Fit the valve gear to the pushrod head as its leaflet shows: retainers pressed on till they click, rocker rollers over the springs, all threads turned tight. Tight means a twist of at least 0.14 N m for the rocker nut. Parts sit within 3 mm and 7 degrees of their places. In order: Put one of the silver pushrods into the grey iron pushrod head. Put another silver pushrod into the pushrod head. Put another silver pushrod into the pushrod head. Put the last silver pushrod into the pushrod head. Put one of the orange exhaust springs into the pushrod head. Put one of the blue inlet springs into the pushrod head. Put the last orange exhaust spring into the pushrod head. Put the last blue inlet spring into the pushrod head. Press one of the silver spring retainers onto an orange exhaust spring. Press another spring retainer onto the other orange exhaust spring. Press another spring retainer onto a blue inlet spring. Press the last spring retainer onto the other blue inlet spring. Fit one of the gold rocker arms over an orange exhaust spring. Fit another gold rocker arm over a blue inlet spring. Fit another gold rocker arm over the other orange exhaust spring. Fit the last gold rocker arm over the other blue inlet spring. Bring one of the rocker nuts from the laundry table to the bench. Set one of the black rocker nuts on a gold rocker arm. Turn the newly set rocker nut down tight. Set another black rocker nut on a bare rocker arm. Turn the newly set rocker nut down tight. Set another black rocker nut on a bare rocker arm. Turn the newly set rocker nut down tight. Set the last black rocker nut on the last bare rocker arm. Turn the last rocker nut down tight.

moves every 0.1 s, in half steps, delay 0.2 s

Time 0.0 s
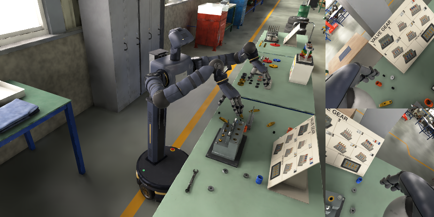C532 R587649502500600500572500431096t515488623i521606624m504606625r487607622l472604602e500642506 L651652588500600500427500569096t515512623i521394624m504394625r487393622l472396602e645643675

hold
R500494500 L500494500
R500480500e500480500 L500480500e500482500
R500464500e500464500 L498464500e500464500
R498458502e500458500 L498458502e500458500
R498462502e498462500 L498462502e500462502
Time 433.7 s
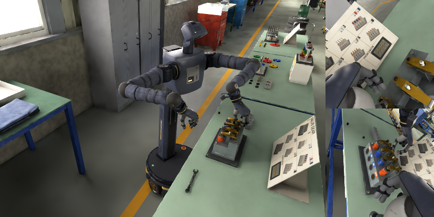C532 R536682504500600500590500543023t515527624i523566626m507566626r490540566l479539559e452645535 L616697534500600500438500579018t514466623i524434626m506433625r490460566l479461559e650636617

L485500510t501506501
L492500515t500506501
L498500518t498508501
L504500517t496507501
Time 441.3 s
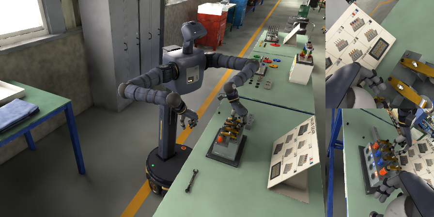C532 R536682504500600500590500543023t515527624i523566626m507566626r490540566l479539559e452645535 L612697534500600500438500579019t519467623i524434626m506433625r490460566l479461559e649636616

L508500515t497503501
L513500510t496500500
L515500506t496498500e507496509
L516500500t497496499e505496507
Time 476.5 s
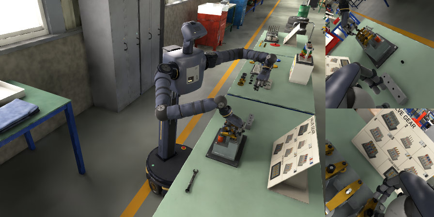C532 R602697512500600500599500483021t510530624i524567626m506566625r490540566l479539560e503672521 L673682627500600500562500578023t515473624i524434625m506434625r491460566l479461559e660647715

R500500516t504498501
R506500515t505500501
R513498510t504502500
R515498506t504504499
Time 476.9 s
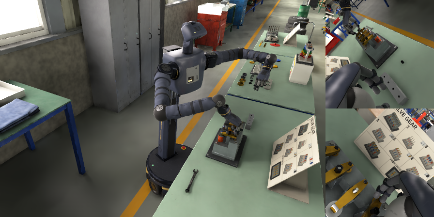C532 R601697515500600500599500483028t512523625i524567626m506566625r490540566l479539560e501672521 L673682627500600500562500578023t515473624i524434625m506434625r491460566l479461559e660647715

R516500500t503507499
R517500494t502509499
R512500487t499507499
R506500481t497506499
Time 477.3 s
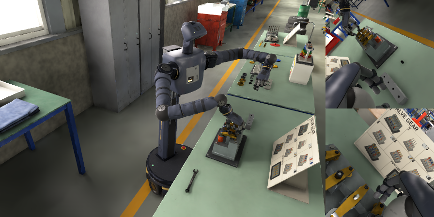C532 R604697516500600500599500483028t518524625i524567626m506566625r490540566l479539560e504673522 L673682627500600500562500578023t515473624i524434625m506434625r491460566l479461559e660647715

R498500480t495505499
R492502481t493502499
R486502484t493498500e486490496
R481502492t496495501e480494498
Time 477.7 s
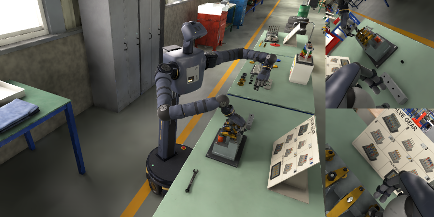C532 R606696513500600500599500483018t518534623i524567626m506566625r490540566l479539560e506672521 L673682627500600500562500579023t515473624i524434625m506434625r491460566l479461559e660647715

R480500500t497493501
R483500508t500493501
R490500513t501493501
R494500515t503495501
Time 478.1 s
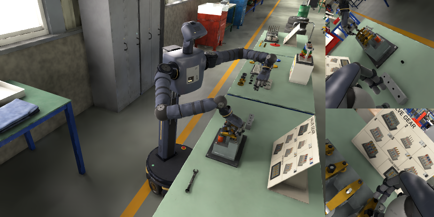C532 R602697512500600500599500483020t511531623i524567626m506566625r490540566l479539560e503671521 L673682627500600500562500578023t515473624i524434625m506434625r491460566l479461559e660647715

R488500513t504497501
R481500508t504500501
R483500504t503502500
Rt501503500
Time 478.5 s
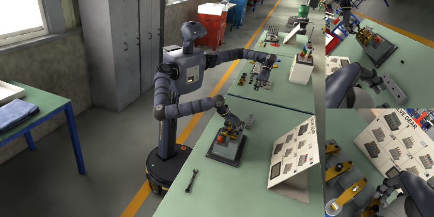C532 R600697515500600500599500483027t513524625i524567626m506566625r490540566l479539560e500672521 L673682627500600500562500578023t515473624i524434625m506434625r491460566l479461559e660647715

hold
hold
hold
R510498499
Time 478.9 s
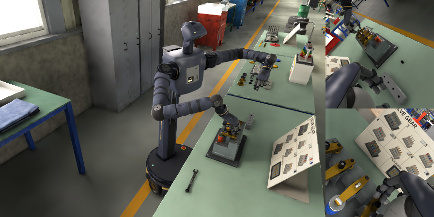C532 R598697515500600500599500483025t515527625i524567626m506566625r490540566l479539560e498672521 L673682627500600500562500578023t515473624i524434625m506434625r491460566l479461559e660647715

R520500498
R520500502
R513500508
R513500510t500504499
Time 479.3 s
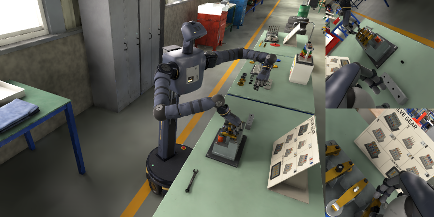C532 R601697515500600500599500483026t515525625i524567626m506566625r490540566l479539560e500672521 L673682627500600500562500578023t515473624i524434625m506434625r491460566l479461559e660647715

R515500506
R518500498t501507498
R517500492t500509498
R514500486t498511498
